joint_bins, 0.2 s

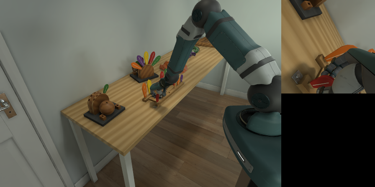R joints 55 46 111 -21 -26, 386 -477 67, -13 -28 -95, 82 -57 6, 20, tips 15 29 125, 24 64 125, 6 64 125. Torso joints 703. Base. Camera 405 447 653, 8 -85 -52, -100 -6 -7

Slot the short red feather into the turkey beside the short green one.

128 128 128 128 128 24 128 130 128 128 126 128 128 126 128 128 128 128 128
